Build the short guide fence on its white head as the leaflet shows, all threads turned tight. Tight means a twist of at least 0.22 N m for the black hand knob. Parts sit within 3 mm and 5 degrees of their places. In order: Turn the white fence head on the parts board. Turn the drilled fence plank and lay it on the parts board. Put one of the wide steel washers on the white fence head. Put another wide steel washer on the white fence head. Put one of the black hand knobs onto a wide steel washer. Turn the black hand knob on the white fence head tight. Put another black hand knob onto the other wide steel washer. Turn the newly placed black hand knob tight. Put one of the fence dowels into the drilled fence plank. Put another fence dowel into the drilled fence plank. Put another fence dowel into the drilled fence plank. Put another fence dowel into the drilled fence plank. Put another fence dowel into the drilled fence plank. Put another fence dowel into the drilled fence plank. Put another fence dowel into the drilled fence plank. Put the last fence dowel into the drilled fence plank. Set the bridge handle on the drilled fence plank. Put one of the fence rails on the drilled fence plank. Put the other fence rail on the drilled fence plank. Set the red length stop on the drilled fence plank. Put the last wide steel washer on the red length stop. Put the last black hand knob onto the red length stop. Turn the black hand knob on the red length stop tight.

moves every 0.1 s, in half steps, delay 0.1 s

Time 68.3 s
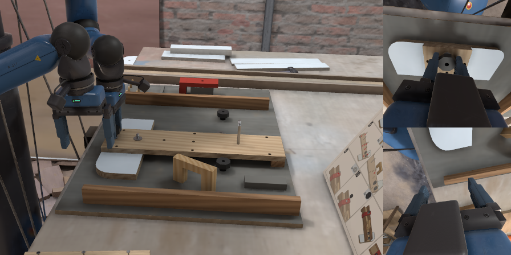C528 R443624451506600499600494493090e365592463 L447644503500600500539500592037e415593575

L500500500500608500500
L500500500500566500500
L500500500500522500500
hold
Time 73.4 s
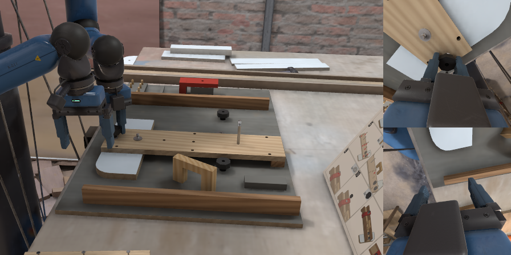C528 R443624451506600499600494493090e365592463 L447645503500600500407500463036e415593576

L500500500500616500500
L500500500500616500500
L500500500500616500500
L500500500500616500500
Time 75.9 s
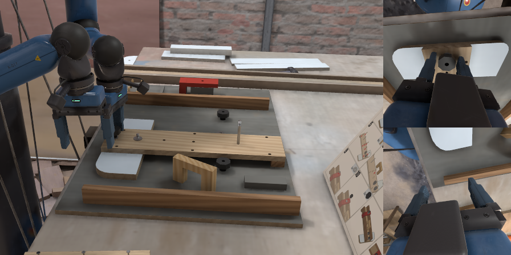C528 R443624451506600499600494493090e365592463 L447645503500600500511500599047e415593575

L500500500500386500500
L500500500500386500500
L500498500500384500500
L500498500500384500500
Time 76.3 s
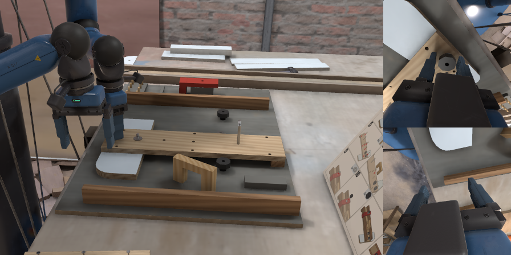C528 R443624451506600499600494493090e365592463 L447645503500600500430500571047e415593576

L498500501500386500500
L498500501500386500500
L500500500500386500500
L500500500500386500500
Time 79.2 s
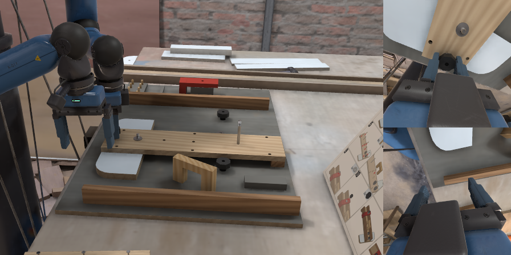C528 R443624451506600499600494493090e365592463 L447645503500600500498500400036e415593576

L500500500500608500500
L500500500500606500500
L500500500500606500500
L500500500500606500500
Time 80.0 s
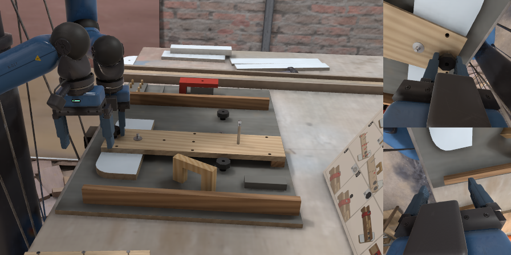C528 R443624451506600499600494493090e365592463 L447645503500600500400500509036e415593576

L500500500500606500500
L500500500500608500500
L500500500500606500500
L500500500500606500500
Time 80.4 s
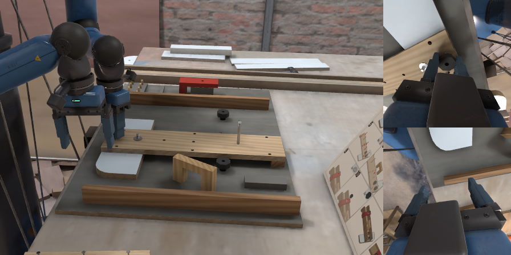C528 R443624451506600499600494493090e365592463 L447645503500600500439500579036e415593576

L500500500499606498500
L500500500499608498500
L500500500500608500500
L500500500500600500500
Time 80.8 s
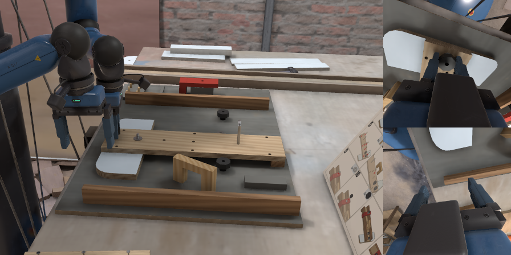C528 R443624451506600499600494493090e365592463 L447645503500600500515500599037e415593575

L500500500500564500500
hold
hold
hold
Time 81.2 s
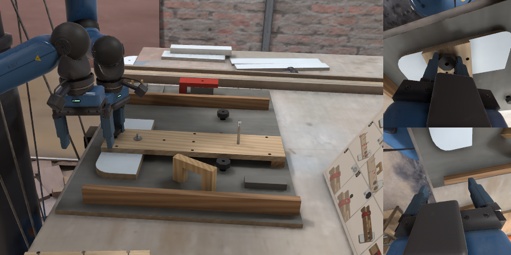C528 R443624451506600499600494493090e365592463 L447645503500600500550500587037e415593575

hold
hold
L498500501
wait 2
L498500501500544500500
L498500501500576500500
L498500501500554500500
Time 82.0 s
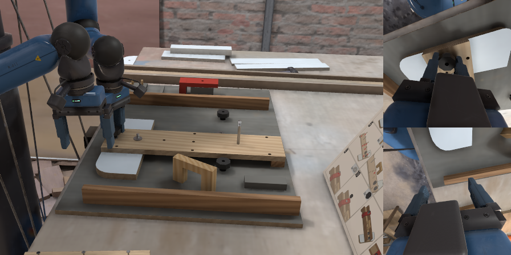C528 R443624451506600499600494493090e365592463 L447645503500600500567500574038e415593576

L500500500500520500500
hold
hold
L499500498500502500511
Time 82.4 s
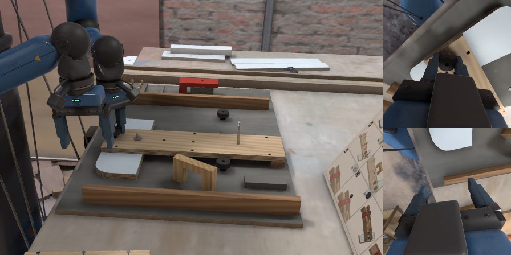C528 R443624451506600499600494493090e365592463 L447645503500600500578500563037e415593576

hold
hold
L500500500
L500500500500494500500
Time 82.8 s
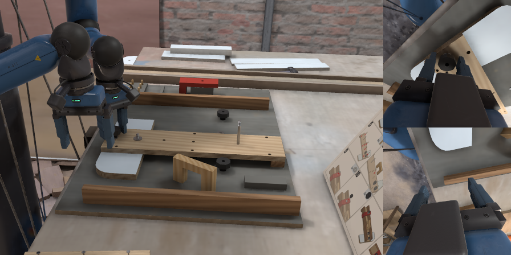C528 R443624451506600499600494493090e365592463 L447645503500600500578500562048e415593576

L500500500500462500500
L500500500500428500500
L501500502500416500500
L500500500500412500500
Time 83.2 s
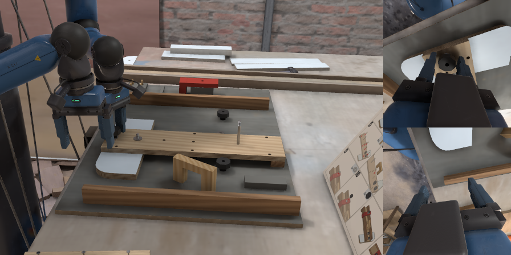C528 R443624451506600499600494493090e365592463 L447645503500600500543500590048e415593576

L500498500500412500500
L500498500500412500500
L500500500500412500500
L500500500500418500460
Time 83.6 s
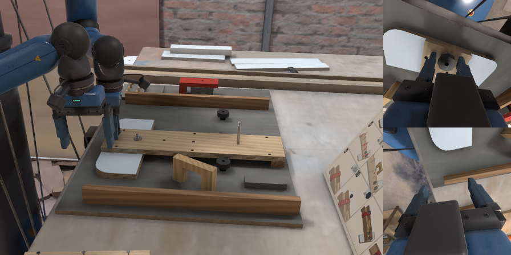C528 R443624451506600499600494493090e365592463 L447645503500600500476500597048e415593576

L500500500500450500460
L500500500500484500460
hold
hold
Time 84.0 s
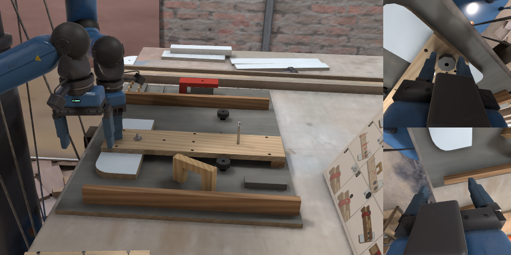C528 R443624451506600499600494493090e365592463 L447645503500600500455500589038e415593576

L500500500500500500463
L500500500500506500500
L500500500500538500500
L500500500500572500500
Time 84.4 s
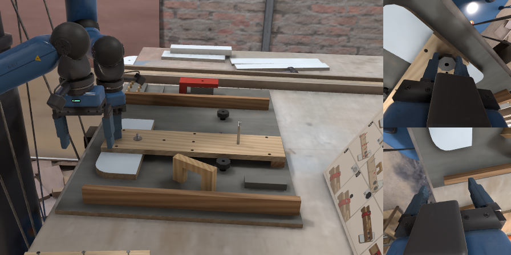C528 R443624451506600499600494493090e365592463 L447645503500600500473500596038e415593576

L500500500500586500500
L500498500499588498500
L500498500499590498500
L499498498500584500500
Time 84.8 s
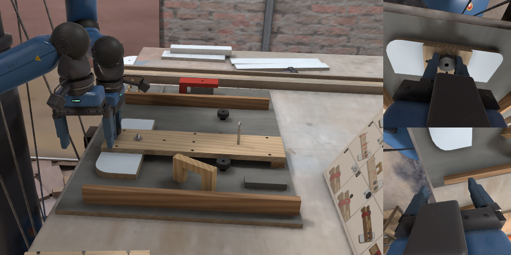C528 R443624451506600499600494493090e365592463 L447645503500600500530500595038e415593576

L499500498500552500500
L499500498500520500500
hold
hold
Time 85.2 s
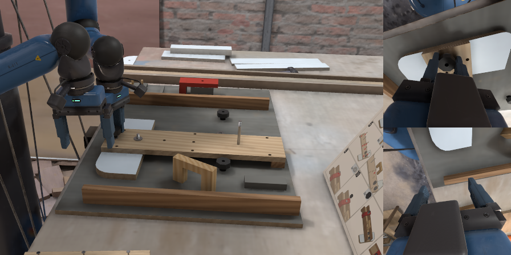C528 R443624451506600499600494493090e365592463 L447645503500600500550500586037e415593576

L500500500500502500511
hold
hold
hold
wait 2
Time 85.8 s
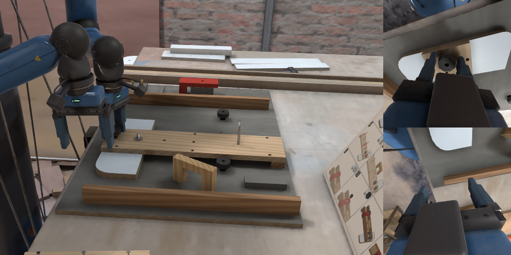C528 R443624451506600499600494493090e365592463 L447645503500600500551500586048e415593576

L500496500
L498476501
L503458503500496500500
L526456515500474500500
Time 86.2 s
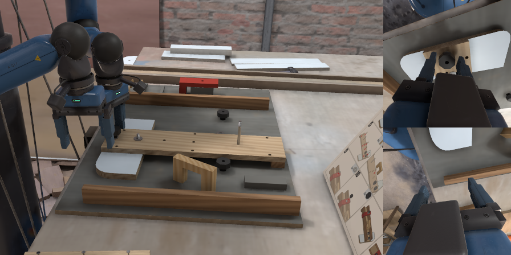C528 R443624451506600499600494493090e365592463 L448639503500600500548500588048e415593575

L549464529500446500500
L567482542500424500500
L581500553500410500500
L586510555500404500500
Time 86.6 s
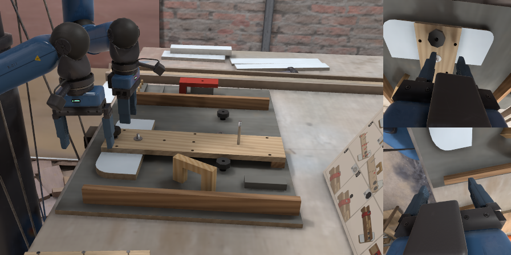C528 R443624451506600499600494493090e365592463 L462636512500600499498501600048e412593573

L588512555502402499500
L588512555502402499500
L588512555502404499500
L588512555502404499500
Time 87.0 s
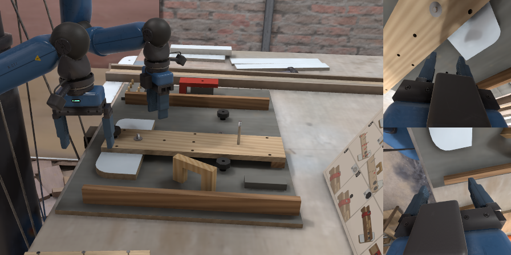C528 R443624451506600499600494493090e365592463 L481638524500600499431500572048e414594565

L588512555502402499503
L588512555502402499500
L588512555501404498500
L588512555501404498500
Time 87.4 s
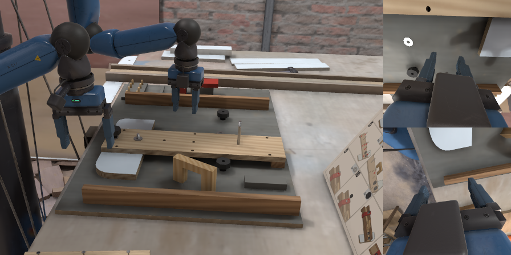C528 R443624451506600499600494493090e365592463 L500641536500600499400500506048e425594560

L586512555502404499500
L585512553502406499500
L580512549500410500500
L564508539499430498500
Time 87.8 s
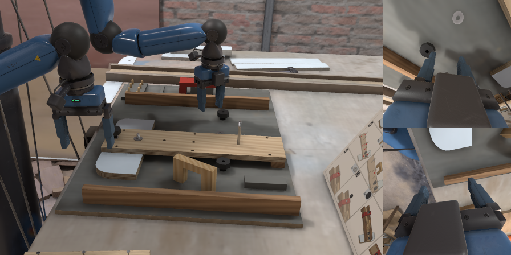C528 R443624451506600499600494493090e365592463 L521644548499600499425499434051e440592558

L544504526501452498500
L521502513502476499500
hold
hold
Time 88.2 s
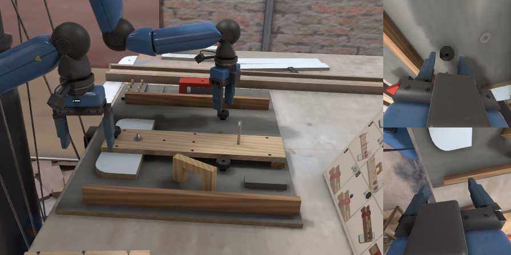C528 R443624451506600499600494493090e365592463 L525645551500600500437500423051e446591558

hold
L500520500500500500500
L502540501
L502540501
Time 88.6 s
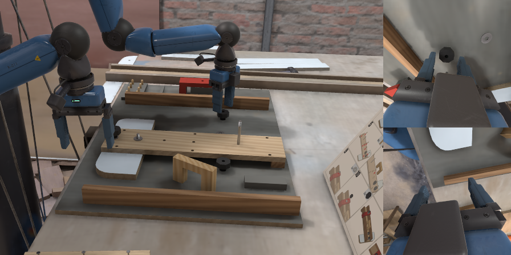C528 R443624451506600499600494493090e365592463 L525649551500600500437500423051e446591558

L500530500
L498518499
L498506499499500498460
L500498500499500498460
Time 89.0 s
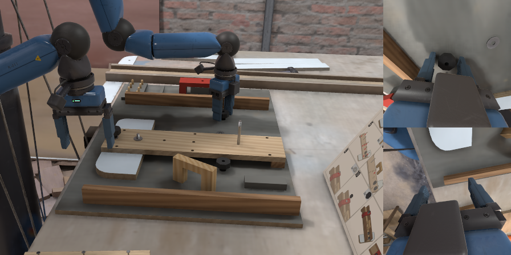C528 R443624451506600499600494493090e365592463 L525653551500600500437500423051e445591558

L500498500500500500460
hold
L500500500500500500460
L500500500500500500490
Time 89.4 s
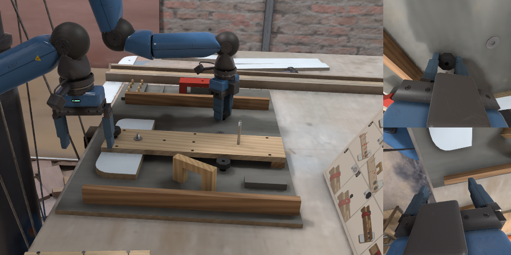C528 R443624451506600499600494493090e365592463 L525653551500600500437500423037e445591558

L500500500500500500490
L500498500500500500490
L498492499500498500500
L487476491500484500500
L471464480500466500500
L446466462500438500500
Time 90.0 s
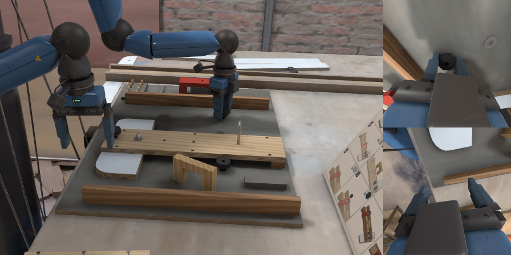C528 R443624451506600499600494493090e365592463 L523650549500600500444500417037e442592558

L425476448500416500500
L417484442498408501500
L420484443498408501500
L422484444499410502500
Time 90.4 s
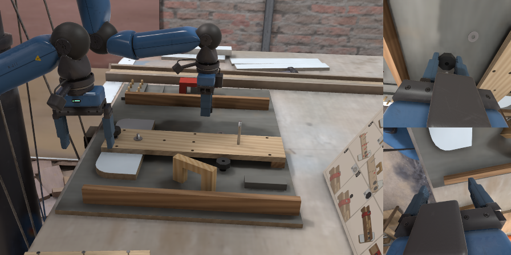C528 R443624451506600499600494493090e365592463 L507644538501600500504500400037e428594559

L425486446499410502500
L425486446498410501500
L422484444498412501500
L423484446498412501500
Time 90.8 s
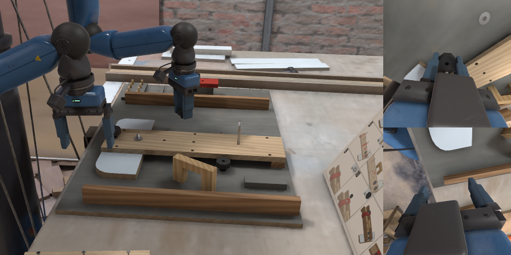C528 R443624451506600499600494493090e365592463 L490641526501600500566500425037e418594563

L425486448498414501500
L427488447499416502500
L427488447499416502500
L430490450498418501500
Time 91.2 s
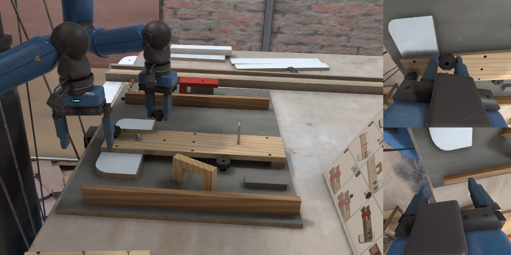C528 R443624451506600499600494493090e365592463 L473638514500600500598500481037e415594568

L444496461498434501500
L460502471499454502500
L478502484501476502500
L494502495500492500500
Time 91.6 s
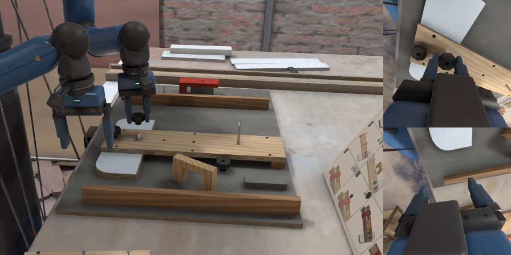C528 R443624451506600499600494493090e365592463 L462637507500600500597500526037e415593570

hold
L500500500
L501500496
L508506479
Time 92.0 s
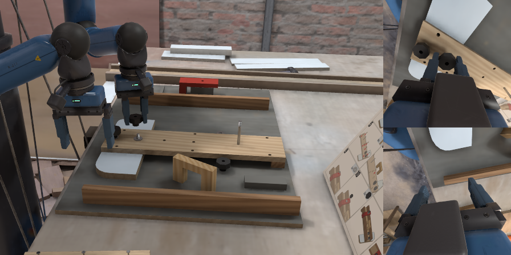C528 R443624451506600499600494493090e365592463 L462637506500600500596500527037e415593569

L514512464
L510514472
L505512490
L502510499
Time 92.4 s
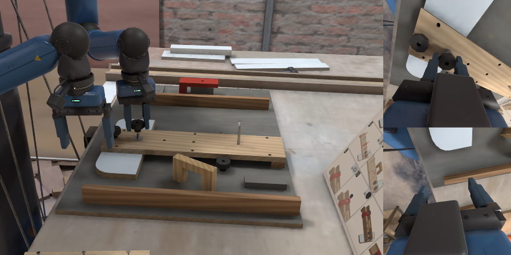C528 R443624451506600499600494493090e365592463 L464640501500600500596500527037e419594565

L499510502
L499510502
L500510500
L501510498
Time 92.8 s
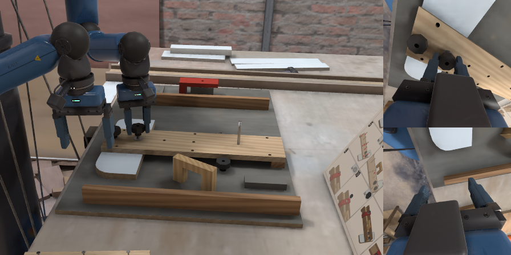C528 R443624451506600499600494493090e365592463 L464642501500600500596500527037e418594566

L500508500
hold
hold
L500502500500548500500
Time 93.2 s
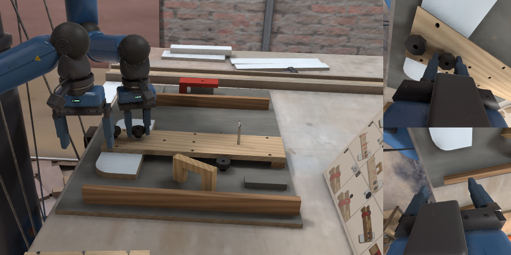C528 R443624451506600499600494493090e365592463 L464643501500600500596500527037e418594566

L500504500500598500500
L500504500500614500500
L498504501500614500500
L498504501500614500500
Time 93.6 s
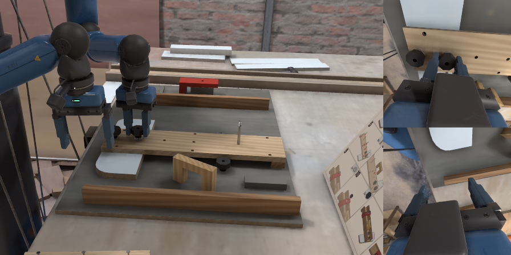C528 R443624451506600499600494493090e365592463 L464643501500600500591500459037e418594566

L498504501500616500500
L498504501500616500500
L499502502500616500500
L499502502500616500500
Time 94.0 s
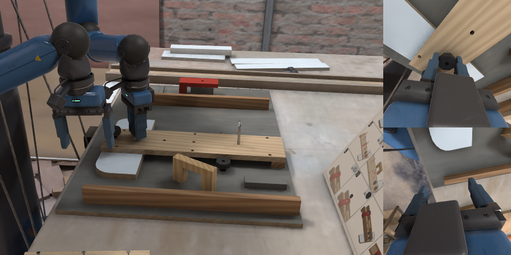C528 R443624451506600499600494493090e365592463 L464643501500600500527500404037e418594566

L501504502500614500500
L501504502500614500500
L501504502500614500500
L501504502500616500500
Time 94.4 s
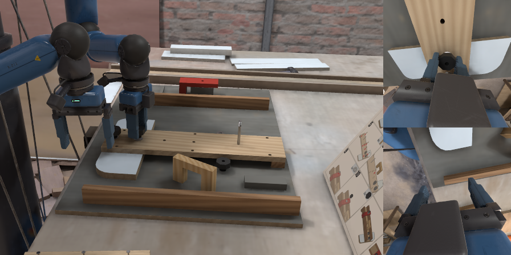C528 R443624451506600499600494493090e365592463 L464643501500600500444500417037e418594566

L501504502500616500500
L501504502500614500500
L501504502499614498500
L501504502499614498500
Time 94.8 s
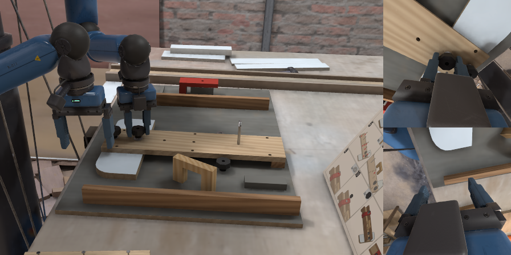C528 R443624451506600499600494493090e365592463 L464643502500600500400500491037e418594566

L502504501500614500500
L502504501500616500500
L502504501499616498500
L502504499499614498500
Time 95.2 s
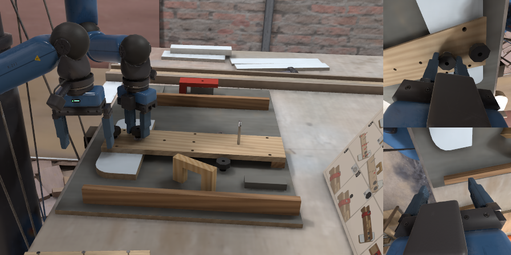C528 R443624451506600499600494493090e365592463 L464644501500600500429500571037e418594566

L502504499499614498500
L502504499499614498500
L502502499499614498500
L500502500499616498500
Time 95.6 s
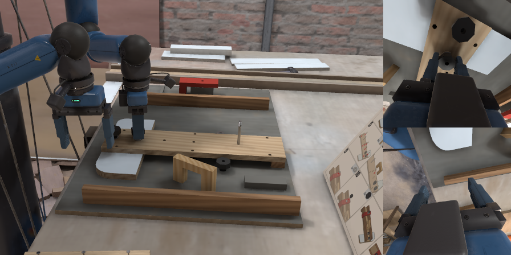C528 R443624451506600499600494493090e365592463 L464644501500600500508500600037e418594566

L500502500500608500500
L500502500500566500500
hold
hold
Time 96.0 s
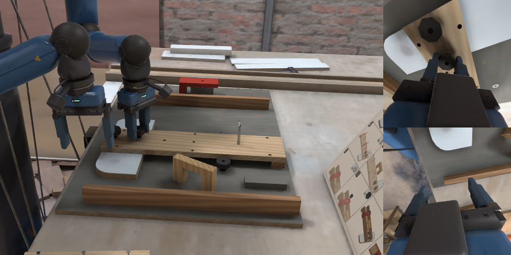C528 R443624451506600499600494493090e365592463 L464644501500600500565500576037e418594566

hold
L502502499500500500510
hold
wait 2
L500502500
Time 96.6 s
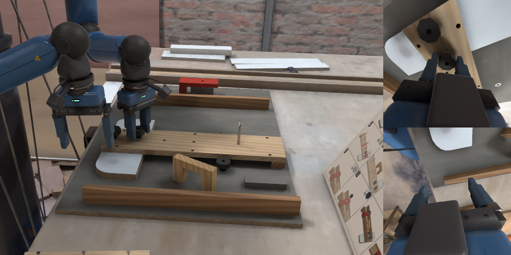C528 R443624451506600499600494493090e365592463 L464644501500600500565500576047e418594566

hold
L500500500500474500500
L500500500500428500500
L500500500500396500500
